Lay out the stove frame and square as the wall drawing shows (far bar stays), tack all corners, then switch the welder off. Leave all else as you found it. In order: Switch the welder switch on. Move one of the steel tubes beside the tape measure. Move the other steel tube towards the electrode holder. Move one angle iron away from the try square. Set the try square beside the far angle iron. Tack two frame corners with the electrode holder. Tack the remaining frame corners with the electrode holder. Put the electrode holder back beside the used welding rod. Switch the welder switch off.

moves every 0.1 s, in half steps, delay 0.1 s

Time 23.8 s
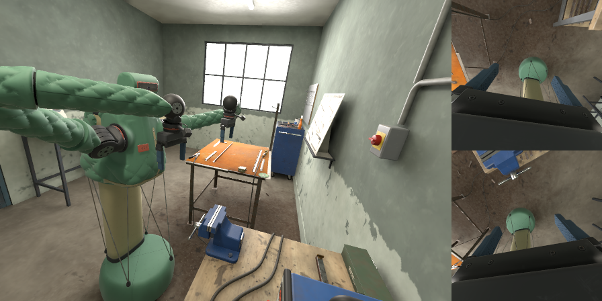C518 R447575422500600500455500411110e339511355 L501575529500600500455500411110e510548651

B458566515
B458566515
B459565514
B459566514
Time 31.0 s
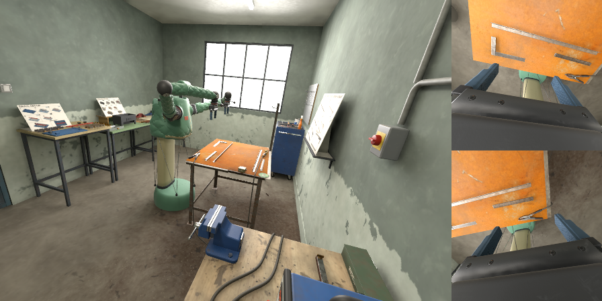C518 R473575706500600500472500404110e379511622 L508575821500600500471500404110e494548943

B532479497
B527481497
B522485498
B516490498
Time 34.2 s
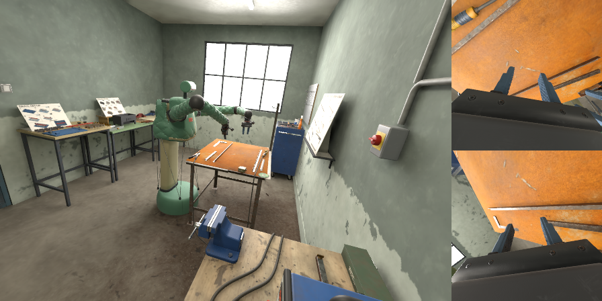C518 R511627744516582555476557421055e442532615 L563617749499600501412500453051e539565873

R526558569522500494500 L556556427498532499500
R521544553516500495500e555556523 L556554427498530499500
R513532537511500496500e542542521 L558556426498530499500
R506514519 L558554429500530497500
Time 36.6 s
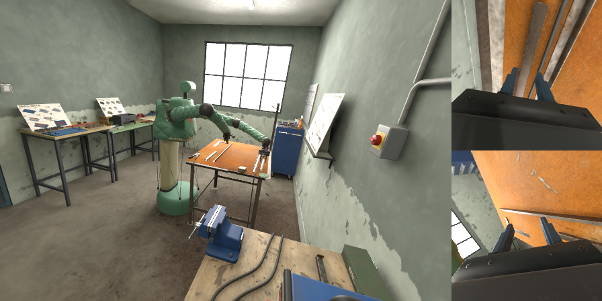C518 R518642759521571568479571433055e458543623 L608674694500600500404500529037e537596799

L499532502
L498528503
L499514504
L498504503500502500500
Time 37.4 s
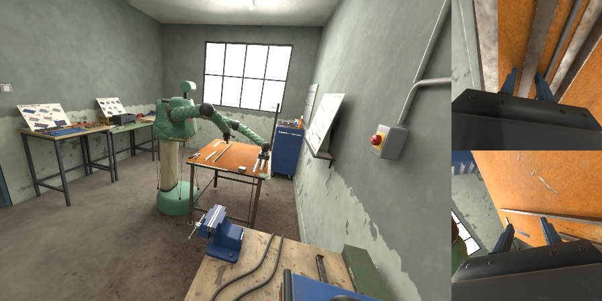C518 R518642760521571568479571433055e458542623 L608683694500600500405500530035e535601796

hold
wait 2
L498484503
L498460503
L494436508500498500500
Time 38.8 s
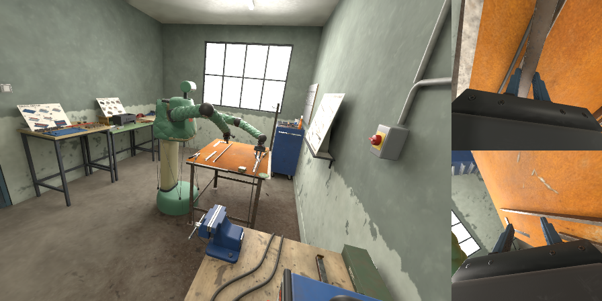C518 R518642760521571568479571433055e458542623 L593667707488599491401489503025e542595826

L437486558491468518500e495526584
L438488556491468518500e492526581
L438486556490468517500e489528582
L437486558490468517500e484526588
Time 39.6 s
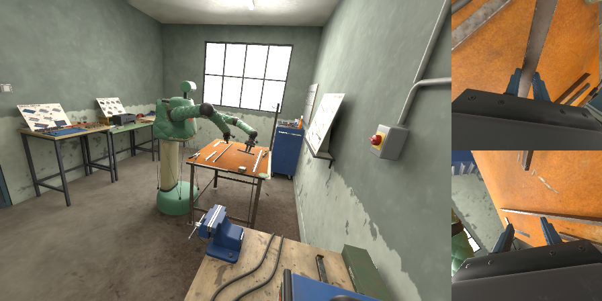C518 R518642760521571568479571433055e458543623 L568662731474591468415463462025e539602867

L439486555490468517500e469518582
L438486556490468517500
L441486556491468518500
L438486556491466518500
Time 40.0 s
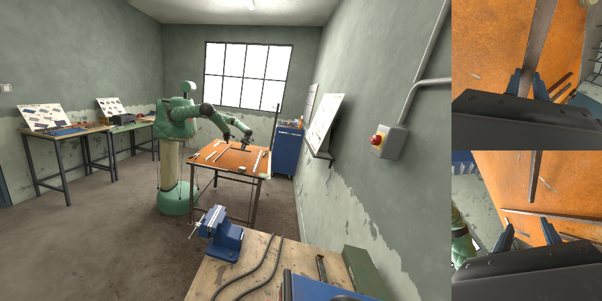C518 R518642760521571568479571432055e458543623 L556660742472585456431450447025e532604887

L441484553491468518500
L441486553490468517500e454506578
L441486556490468517500e450500580
L442486554491470518500
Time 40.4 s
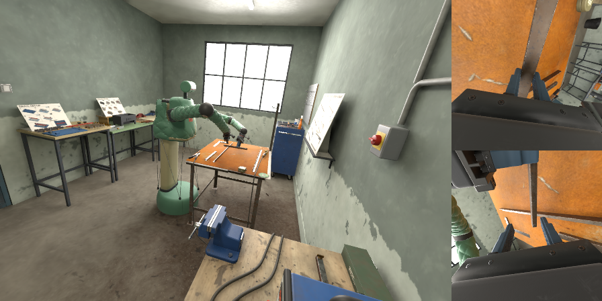C518 R518642760521571568479571432055e458543623 L544658754474579444452439437025e523605906

L445486551492472517500
L455488541492476514500
L465490531494482511500
L478494516497490508500
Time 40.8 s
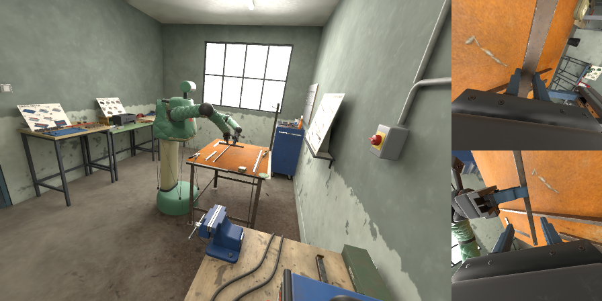C518 R518642760521571568479571432055e458543622 L533656765478572434473431433025e512604922

L491496506
hold
L498496499500500500500
hold
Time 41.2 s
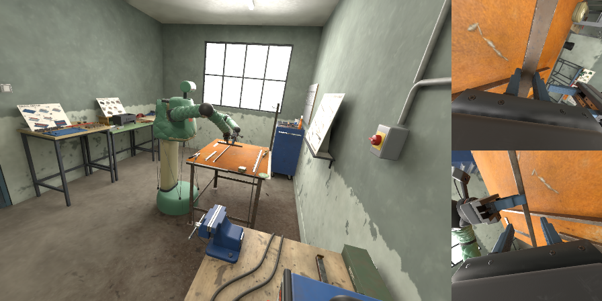C518 R518642760521571568479571432055e458543622 L531655767479571432479429433025e509604926

R497506510
R502522524e531534518
R505536536e540562517
R509546542e545570523
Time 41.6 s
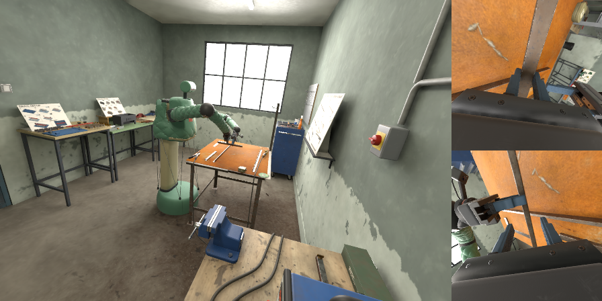C518 R519644762521571568479571432055e461544624 L531655768479571432479429433025e509604926

R509542539
R505534534
R503522527
R501520523
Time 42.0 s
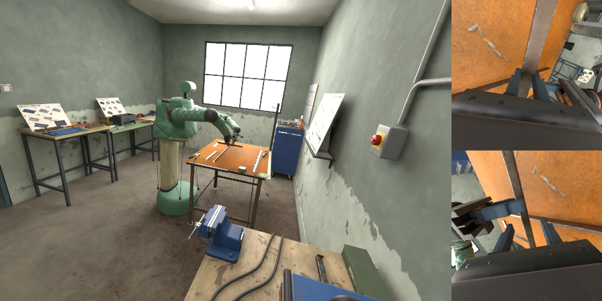C518 R521653770521571568479571432055e468555629 L531655767479571432479429433025e509604926

R501514516
hold
R496500502
hold
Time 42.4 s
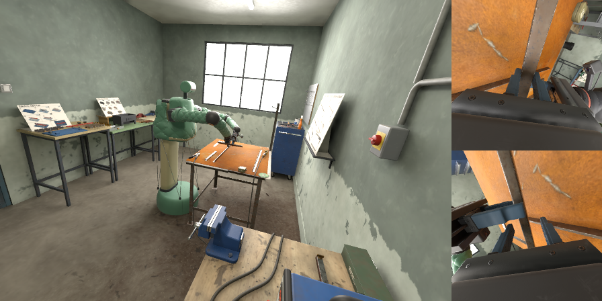C518 R522656773521571568479571432055e471560631 L531655767479571432479429433025e509604926

R494498501500498500460
R496498499500500500460
R496498499500500500460
R496498499500500500460
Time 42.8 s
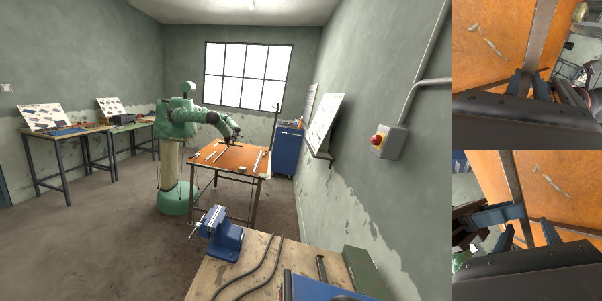C518 R522656774521571568479571432049e471559631 L531655767479571432479429433025e509604926

R497496500500500500473
hold
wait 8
L496496499500500500530
hold
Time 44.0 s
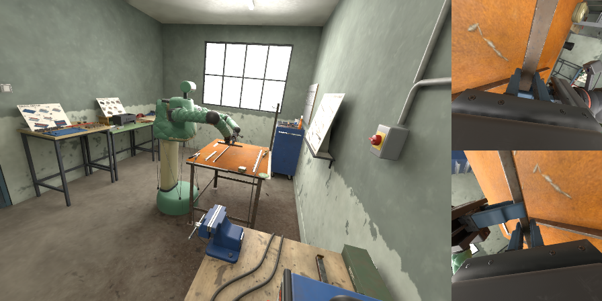C518 R522656774520571568479571432015e471559631 L531655767479571432479429433025e509604926

hold
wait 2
L498498499
hold
hold
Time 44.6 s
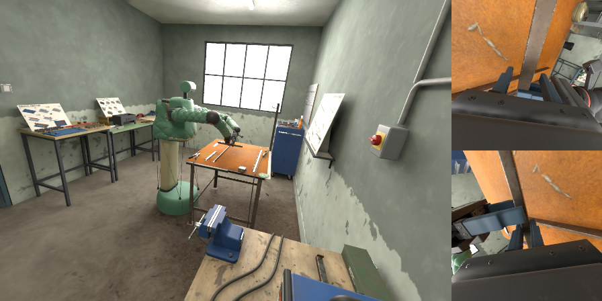C518 R522656774520571567479570432015e471559631 L531655767479570432479429433055e509604926

R493488490 L500490507
R487470473 L503476520
R495462449496500499500 L504460535
R512468427486500502500 L503446547e477472531
R532482409478500506500 L492446551e471470536
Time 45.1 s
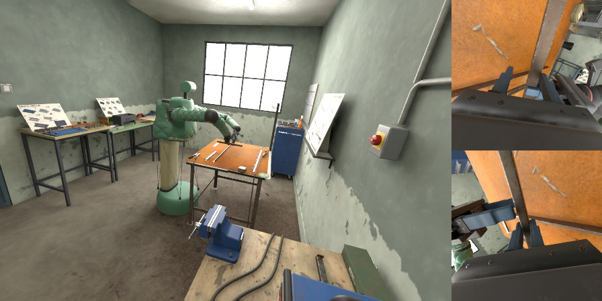C518 R521652768520572567479570431015e467554628 L531651771479571432479429433055e506602929

R546498407474500508500 L472460541e472478531
R552508407471500509500 L460476527500498500500e475486527
R557508403468500509500 L464484518
R553506405468500509500e506488509 L476490509
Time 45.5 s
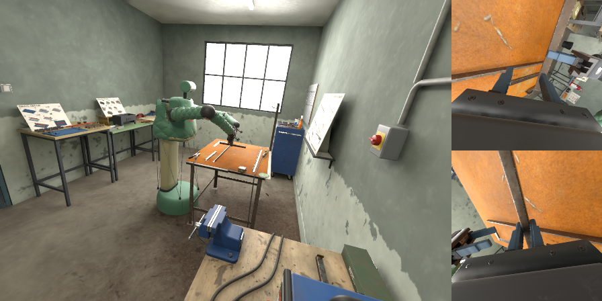C518 R530651749516583553476556421015e461548624 L527643781480571432479429433055e499596938

R554506403468500509500e512482517 L486494505
R556506402468500509500e516484519
R556506402470500507500e519486524
R554506403470500507500
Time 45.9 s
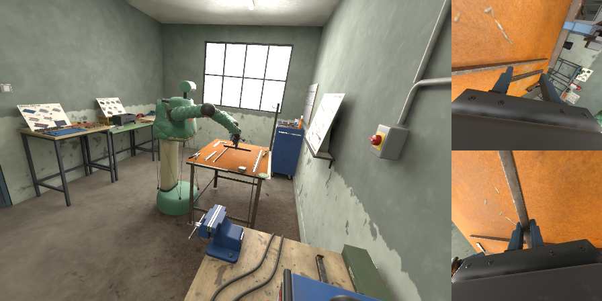C518 R541653729510594534473535411015e462543626 L525642782480571432480429433055e497595940

R556504402467500508500
R553502405470502507500e528506526 L497496498
R549502414472502507500e525530513
R539502427475500507500
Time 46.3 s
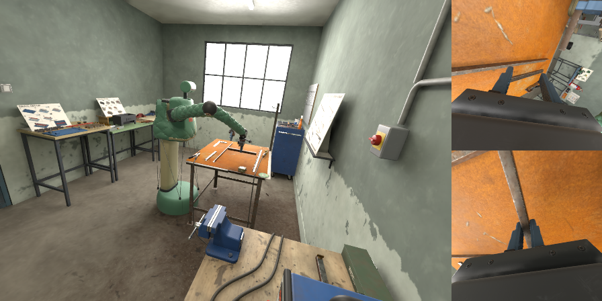C518 R553655710504599514471514405015e464540629 L525642782480570432480429433055e497595940

R529502444482500504500
R518498466489500502500
hold
hold
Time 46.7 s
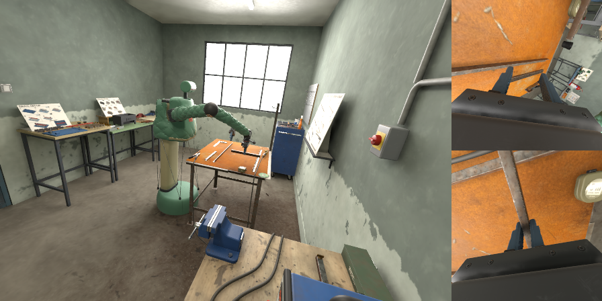C518 R559656698500600501471501404015e467542631 L525642782480571432480429433055e497595940

R498496499498500499500
hold
hold
hold
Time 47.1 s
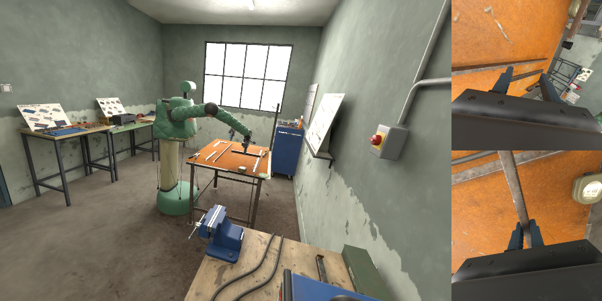C518 R560656698500600500471500404015e467542631 L524642782480570432480429433055e497595940

hold
L497496498
L498496496
hold
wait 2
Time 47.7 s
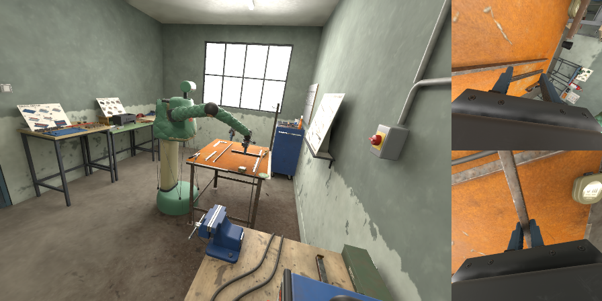C518 R560656698500600500471500404015e467542631 L525642782480570432480429433055e498595939

R482508481e495526486
R464522461e477550461
R445534439e460558443
R438540429e457542448
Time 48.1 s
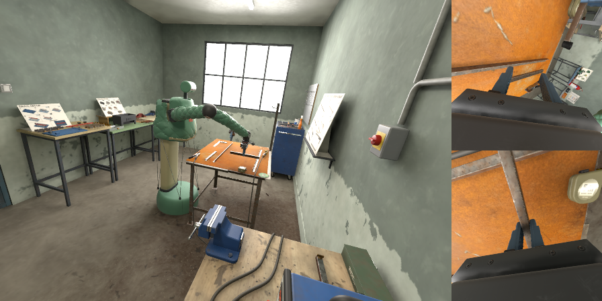C518 R555659693500600500471500404015e464546627 L525642782480570432480429433055e498595939

R435542427e449548445
R435544430e446560445
R439542435e449554452
R449542445e462538467
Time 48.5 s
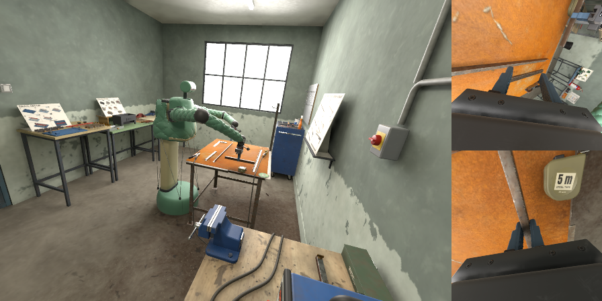C518 R542669678500600500471500404015e451555614 L524642782480571432480429433055e498595939

R467540463
R484542481
R496538492
R502530497
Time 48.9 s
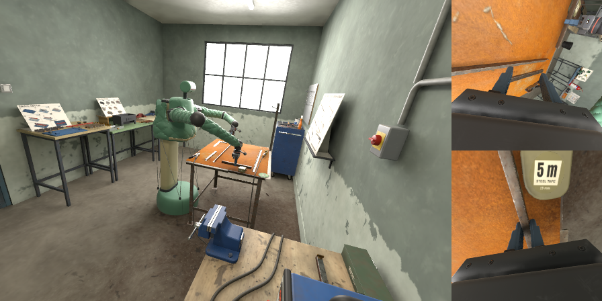C518 R536679671500600500471500404015e444561609 L525642782480571432480429432055e497595939

R504522498
R506512499
R501502498
R498502499502500501523
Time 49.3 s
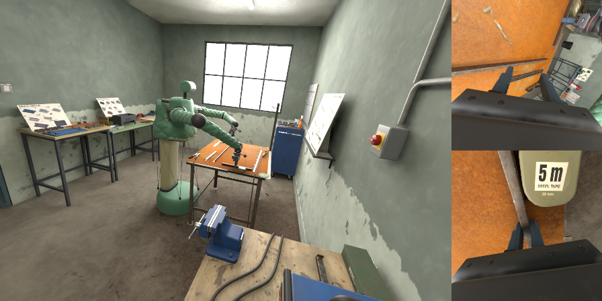C518 R537683671501600500471500404015e446564609 L525642782480570432479429433055e498595939

hold
hold
hold
hold
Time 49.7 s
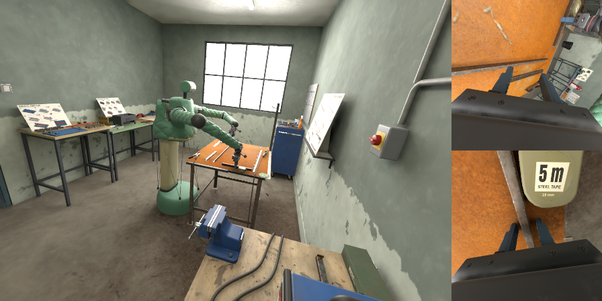C518 R537683671500600500471500404038e446564609 L525642782480570432480429433055e498595939

hold
R498494499
R498472499
R497444500e500478503
R495420504500498500500e494464501
R488414509500494500512e490460500
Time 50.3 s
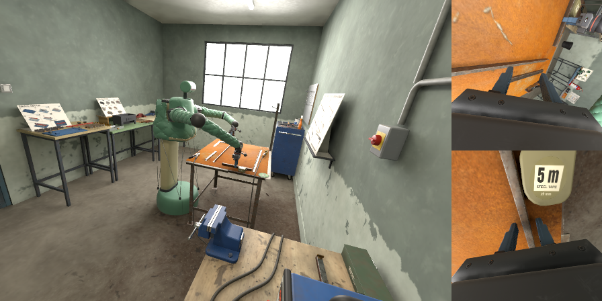C518 R538678671500600500471500404038e445561609 L525642781480571432480429433055e498595939

R473426527500482500500e490468500
R457452545500472500500e496480502
R448474556500464500500e505494504
R446490559500462500500e511500506 L498498499
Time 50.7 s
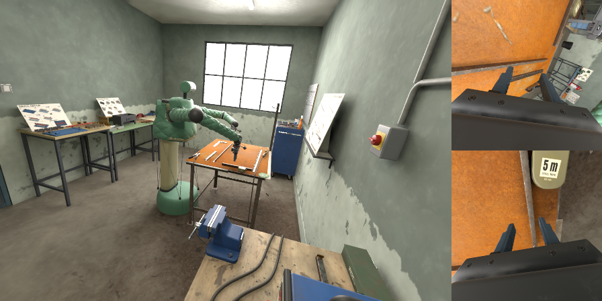C518 R533664676500600500482500402050e441553608 L524642782480570432480429433055e498595939

R445498561500462500500e516502509
R442498561500462500500e518500513
R446494559500464500500
R443494560502464501500
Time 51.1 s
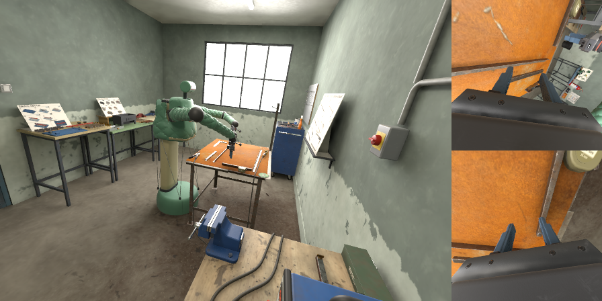C518 R522663689501600500510500400050e441552608 L525642782480570432480429433055e498595939

R444494558502462501500
R443496560500462500500
R443498560500462500500e528496519
R445498561500462500500e532494521
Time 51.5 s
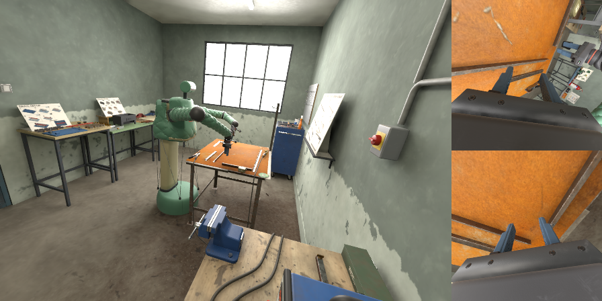C518 R511662702500600500536500407050e444551610 L525642782480570432480429433055e498595939

R445496561500462500500e535496526
R444496558500464500500
R444494558502464501500
R444496558502464501500
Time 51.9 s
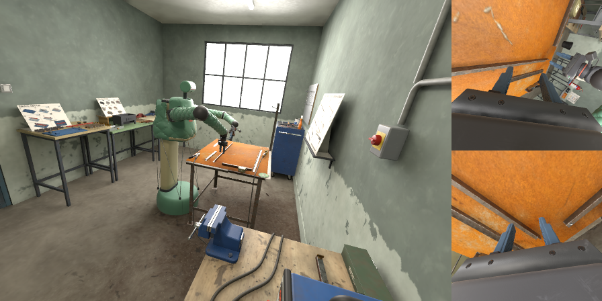C518 R500662715501600500560499420050e450549614 L525642782480570432480429433055e498595939

R445496561500462500500e544498535
R443496560500462500500e546494542
R445494561500462500500
R443496560500462500500
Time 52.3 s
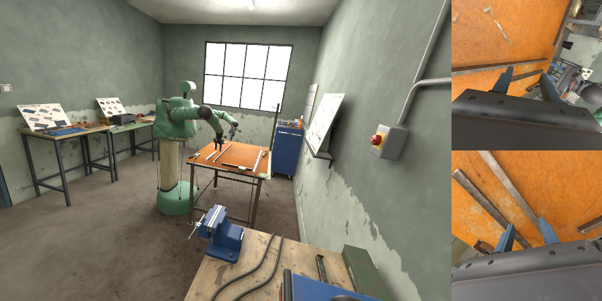C518 R489661728500600500579500439050e457548620 L525642782480570432480429433055e498595939

R447496555500466500500
R452496551502468501500
R464496538502474501500
R473498527500482500500
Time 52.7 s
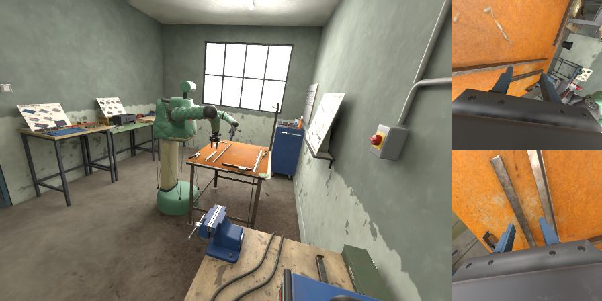C518 R479661740500600500592500461050e467548629 L525642782480570432480429433055e498595939

R485498514
R493498502500498500500
hold
hold
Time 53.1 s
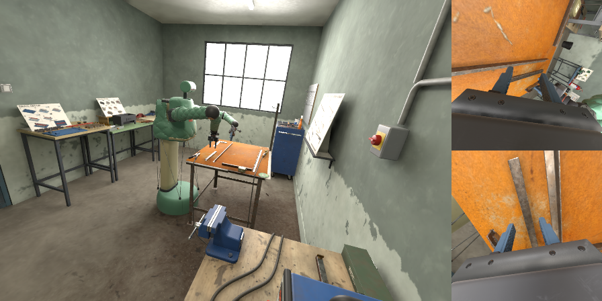C518 R475661744500600500595500469050e470548632 L525642782480570432480429433055e498595939

hold
hold
R497498500
R499498502
R499498502
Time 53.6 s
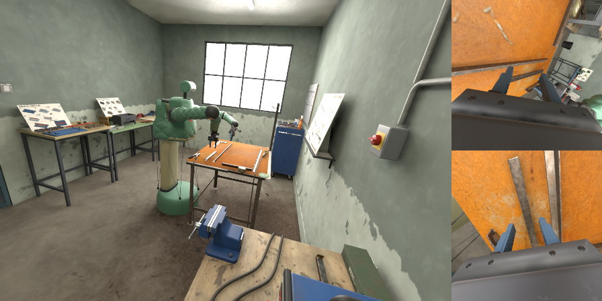C518 R475661744500600500595500469050e470548632 L525642782480570432480429433055e498595939

hold
hold
R496522499500500500495e509516504
R496548502e518538509
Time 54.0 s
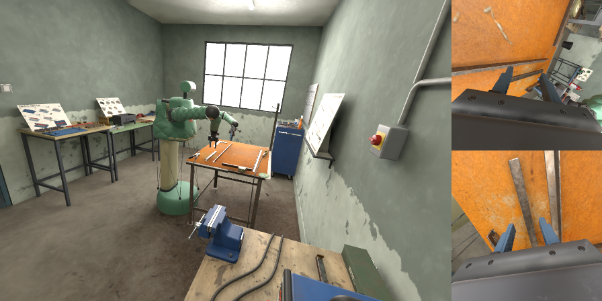C518 R476661744500600500595500469050e470548632 L525642782480570432480429433055e498595939

R496568502e523556509
R497570500e522556511
R496560499e517548508
R497548500e514538508
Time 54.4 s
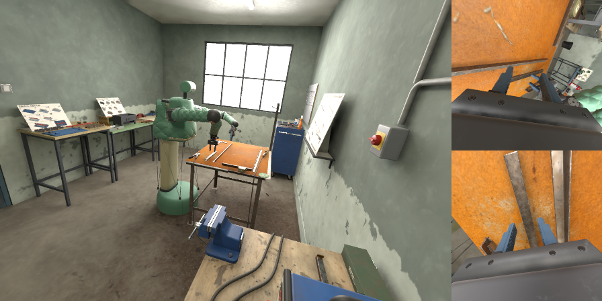C518 R475673744500600500595500469045e474557635 L525642782480570432480429433055e498595939

R497538500
R496530499
R497516498
R498504499
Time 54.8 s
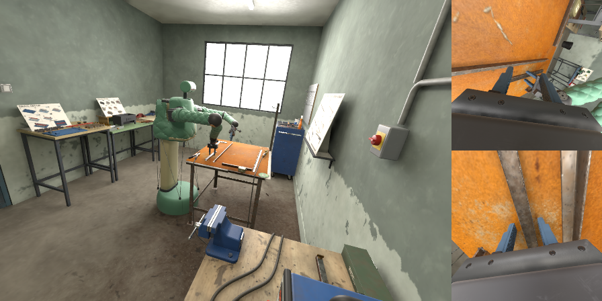C518 R475682745500600500595500469045e477564636 L525642782480570432480429433055e498595939

hold
R498498499500500500460
R498498499500500500460
R498498499500500500460
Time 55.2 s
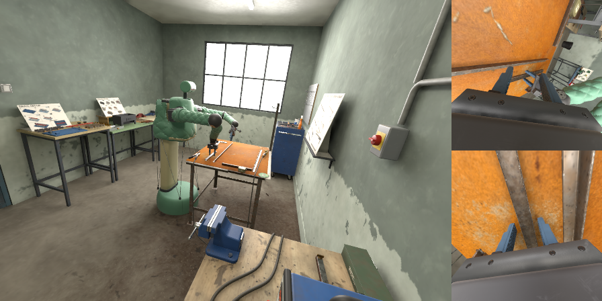C518 R475683745500600500595500469045e477565636 L525642782480570432480429433055e498595939

R497498500501500498464
hold
hold
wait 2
R497494498
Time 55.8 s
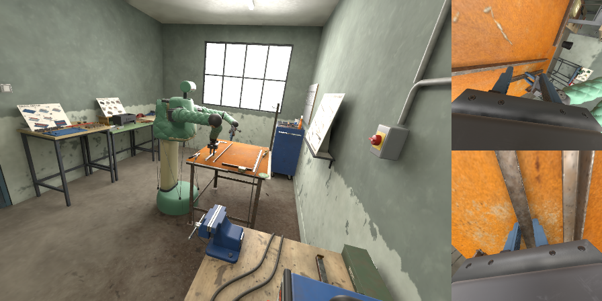C518 R475683745500600500595500469025e477565636 L525642782480570432480429433055e498595939

R497474498
R498450499502500501500
R503432502502504501500
R508430506505510504500
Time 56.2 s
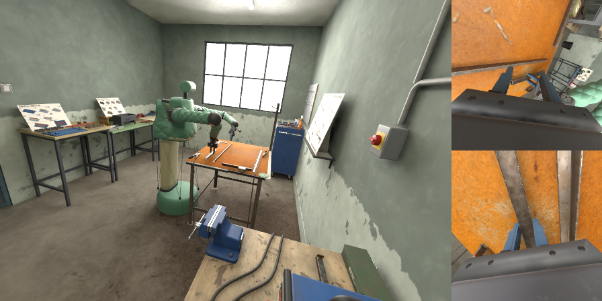C518 R475677745500600501595500468025e475562635 L525642782480570432480429433055e498595939

R522448511508518506500
R532470514514526508500
R537484517516530509500e486518482
R538488519518532509500e486520482
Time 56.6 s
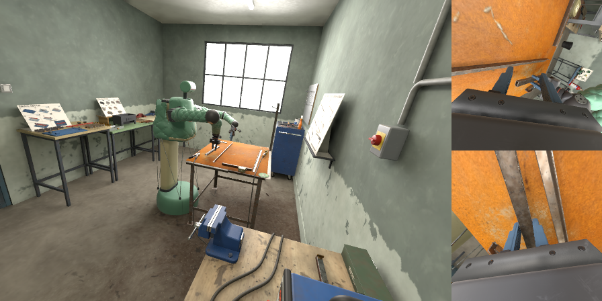C518 R480668747496600508589507455025e471557631 L525642782480570432480429433055e498595939

R540486520517532508500
R538486519517532508500
R537484520516532509500
R538486519517532510500
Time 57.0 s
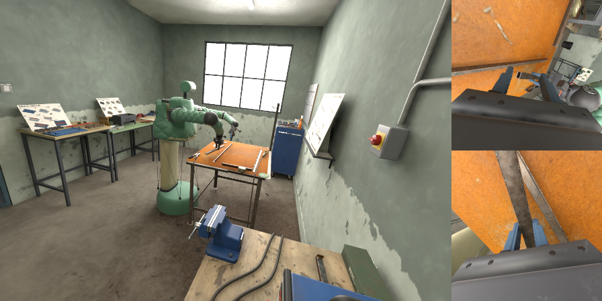C518 R489666751494597522576519437025e468561627 L525642782480570432480429433055e498595939

R538486519518532509500
R540486517517532508500
R538486519517532508500e496522495
R540486517516530509500
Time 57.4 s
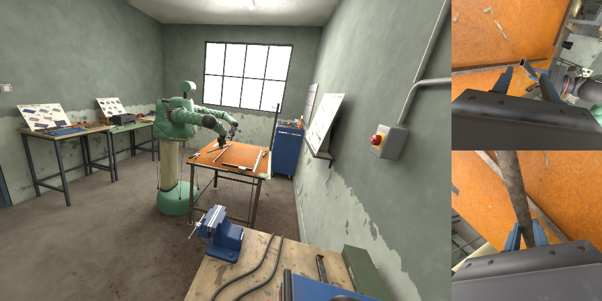C518 R498663755494594535558532425025e465566624 L525642782480571432480429433055e498595939

R540484517517530510500
R541484518518532509500
R538486519517532508500
R538484519517532508500
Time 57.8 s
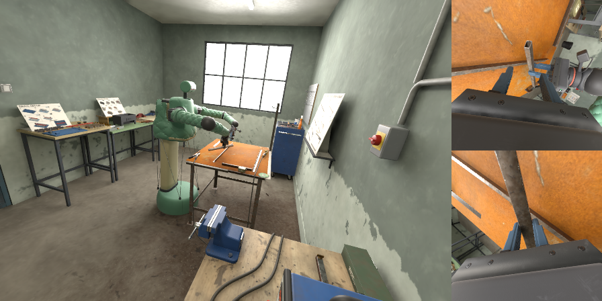C518 R507661759498588547537545418025e464570623 L525642782480570432480429433055e498595939

R541486518517532510500
R542484517518532509500e502524501
R541484518517532508500e506516505
R540484517517532508500
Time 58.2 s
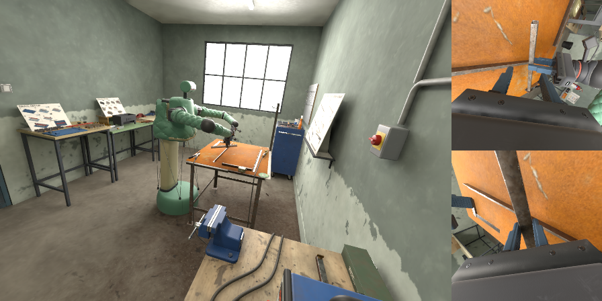C518 R516659763505582558514556419025e464575622 L525642782480570432480429433055e498595939

R540484517517532510500
R541484515516530509500
R541484515517528508500
R536486515515528506500
